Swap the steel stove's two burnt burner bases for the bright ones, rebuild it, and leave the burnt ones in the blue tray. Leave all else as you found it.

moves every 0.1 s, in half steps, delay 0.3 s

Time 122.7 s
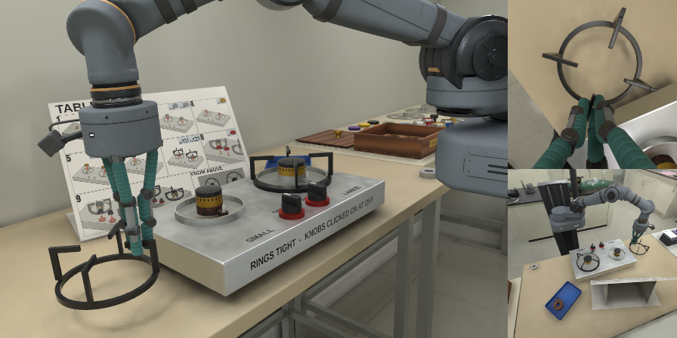C516 R455565390501600500413501550010e510475396

R500510500500500503516
R500504500
hold
hold
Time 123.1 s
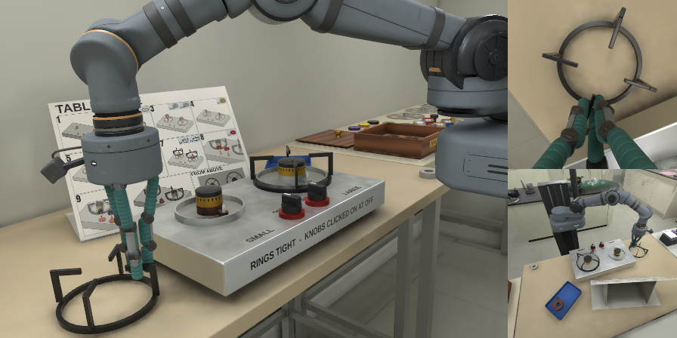C516 R454572390501600500413500550010e509479396

hold
hold
R500494500
R500486500
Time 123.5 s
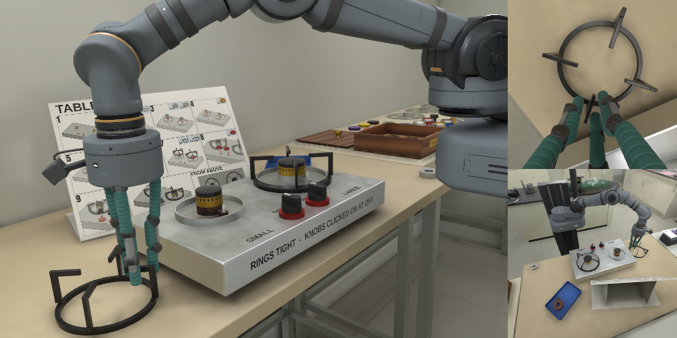C516 R454573390500600500413500550027e509478395

R500480500
R501474502500500500540
R503458505500502500540
R506444513502506499540
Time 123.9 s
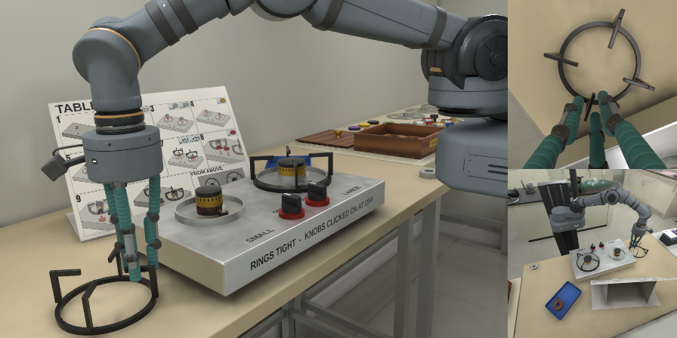C516 R454571390500600500413500550027e509478396

R519444538502512499534e523460516
R534450562499516498500e532448529
R544454581499518498500
R547456589499518498500
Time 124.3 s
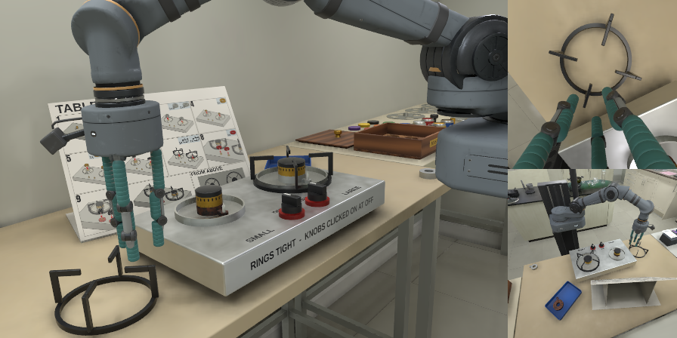C516 R455561392499600500415499552047e511473397

R550466592502518499500
R551476594502518499500
R551486591500518497500
R546496587500518497500
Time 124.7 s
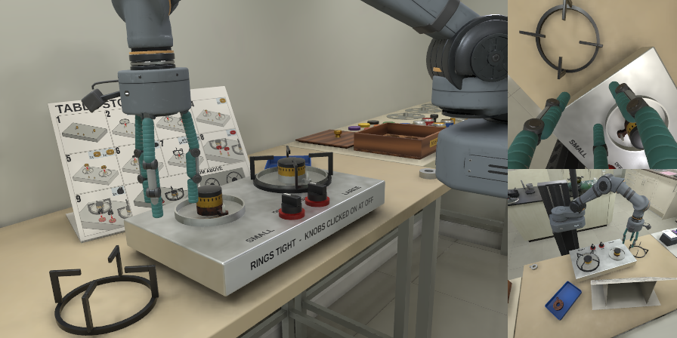C516 R464551409499600499422500563069e519460404

R534504569502514499500
R524506544502512499500
R513504518
hold
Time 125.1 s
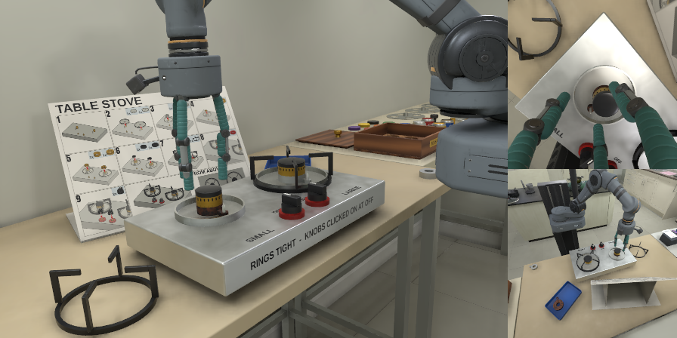C516 R475549428500600500431500573069e527453414

R500500500
hold
R500502500500500500491
R498518501500502500500
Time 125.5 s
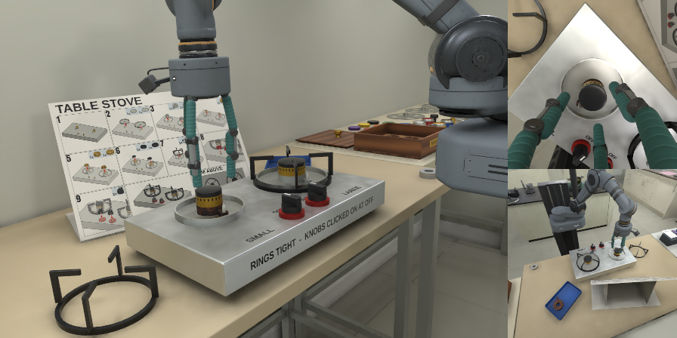C516 R477550432500600500434500575069e529451417

R500534503500504500500
R500540500
R500538500
R500530500500500500500
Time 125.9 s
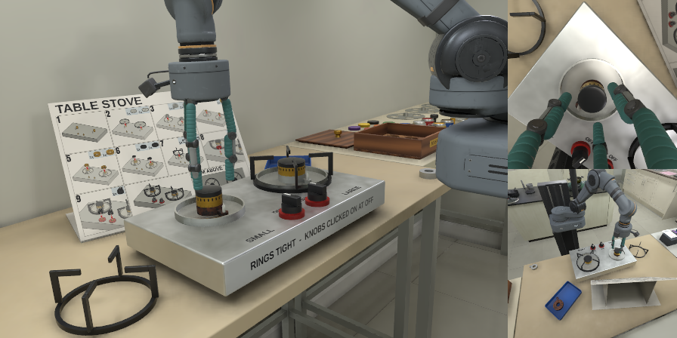C516 R477552432500600500435500576061e528452417

R500518500500500500460
R500508500500500500460
R500502500500498500460
R500500500500498500460
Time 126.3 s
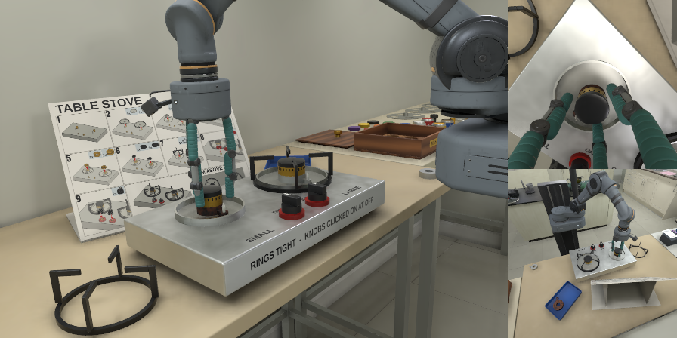C516 R477559432500600500435500576060e525455417

R500500500500498500460
R500500500500498500490
R500500500500500500490
R500500500500500500490
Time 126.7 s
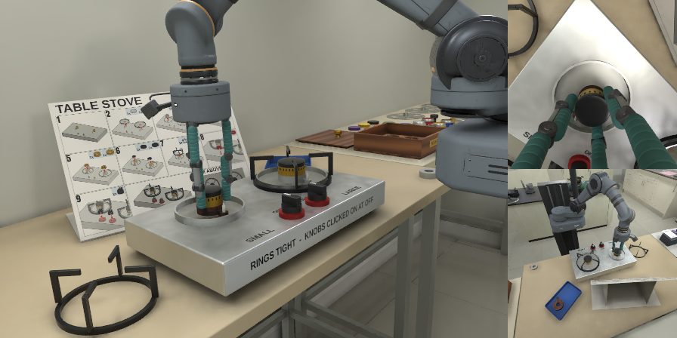C516 R477560432500600500435500576047e525456417

hold
hold
hold
R500488500
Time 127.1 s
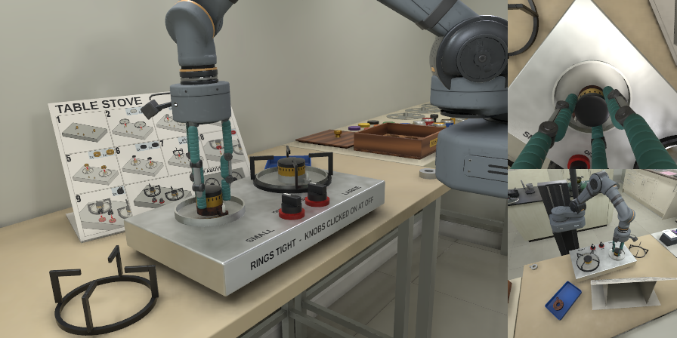C516 R477560432500600500434500575046e525456417

R500474500
R500462500
R502456496
R508464473
R517480444
R528498414
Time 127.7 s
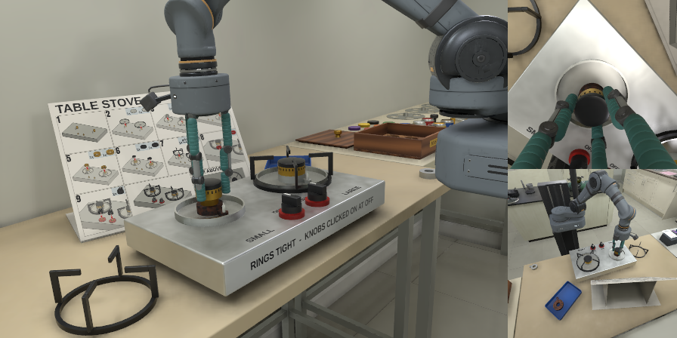C516 R477556432500600500434500575046e526454417

R532508399
R531520401
R527530413
R520540442e502514462
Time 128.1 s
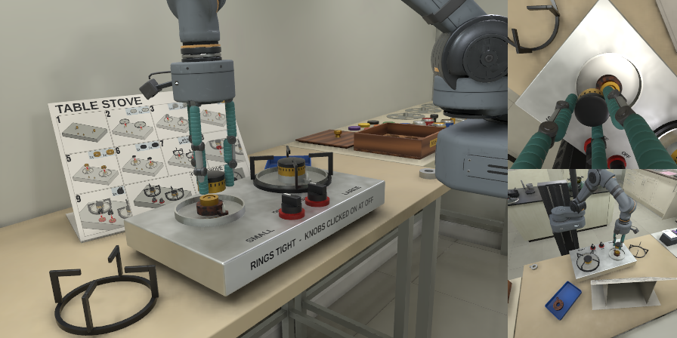C516 R480551421500600500434500575046e531450410

R511544470
R505538489
R502528499
R500518500
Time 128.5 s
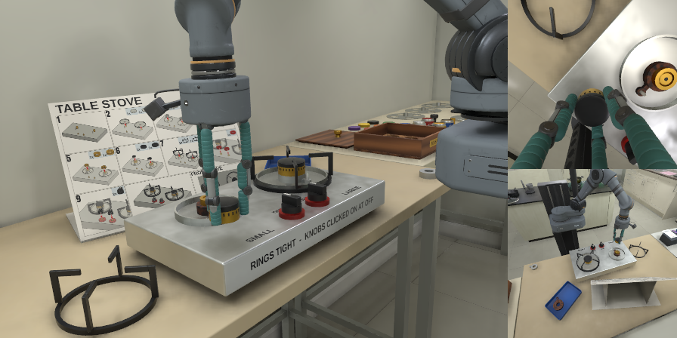C516 R486558403500600501434500575046e534450398

R500510500500500500512
R500504500
R500502500
hold
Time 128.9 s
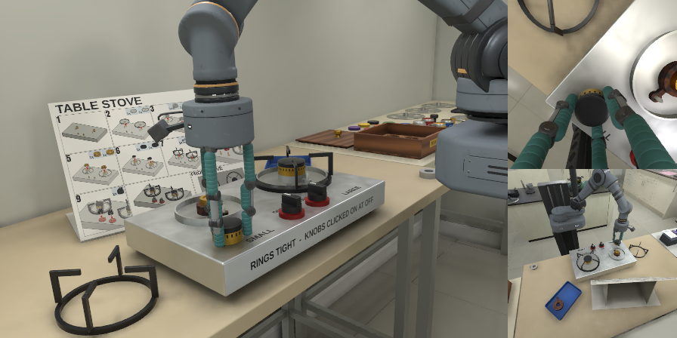C516 R486565402500600500434500575046e531453398

hold
hold
R500490500
R500478500
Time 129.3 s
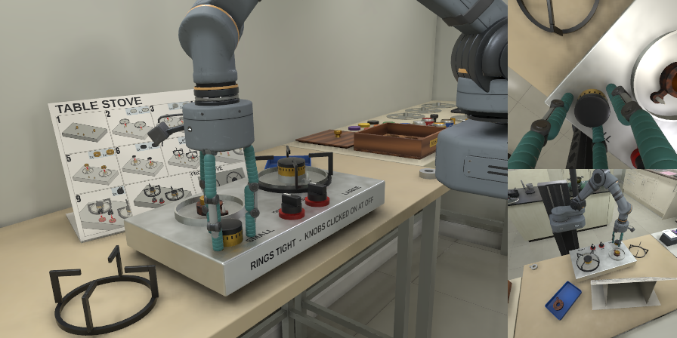C516 R486565402500600500434500575059e531454398

R500466500
R500462503500502500494
R496458515500508500500
R490458534500518500500
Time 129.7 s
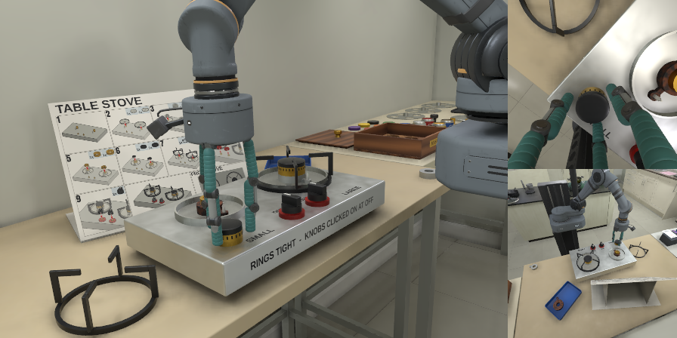C516 R486562402500600500434500575059e532452398

R479472564500532500500
R473488590499542498500
R469500602499548498500
R468502598500548500500
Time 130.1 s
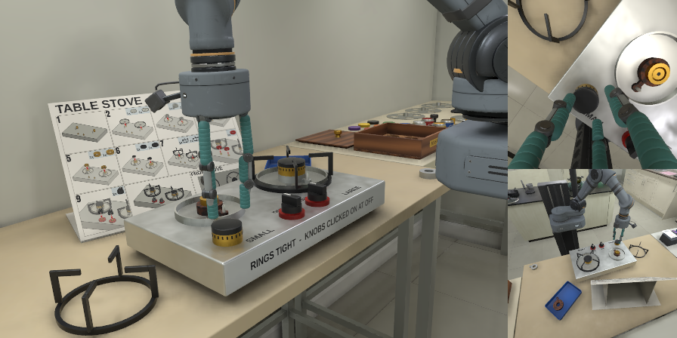C516 R485553407500600500442500581053e535449400

R475504576500542500500
R484504550501532502500
R493504525501516502500
R497502507
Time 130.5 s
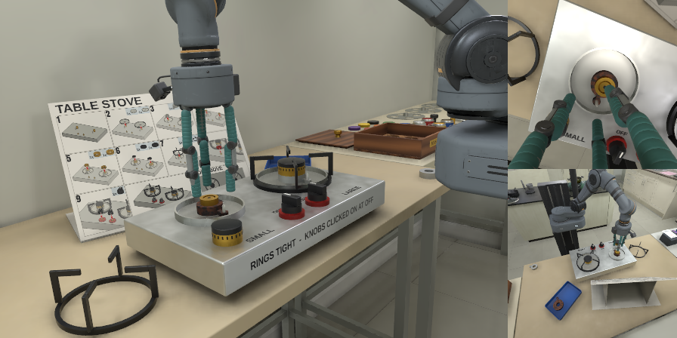C516 R478553427501600500473500596053e530452412

hold
R500500500
R500502500500500500492
R500510500500502500500
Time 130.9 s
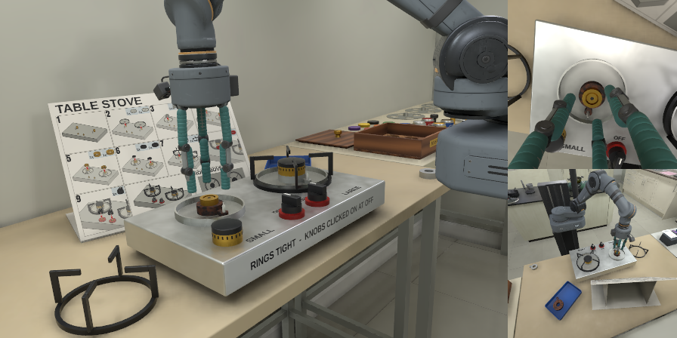C516 R477553432500600500483500599053e527454416

R500522500500504500500
R502528499
R502526499
R500520500
R497512500500500500460
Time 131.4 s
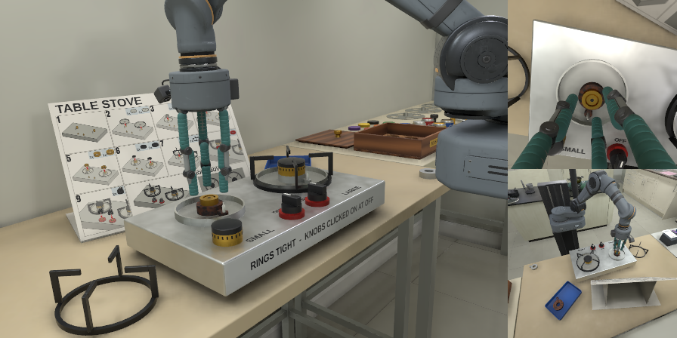C516 R477556432500600500485500599045e527455416

R500506500500500500460
R500502500500498500460
R500500500500498500463
R500500500500498500500
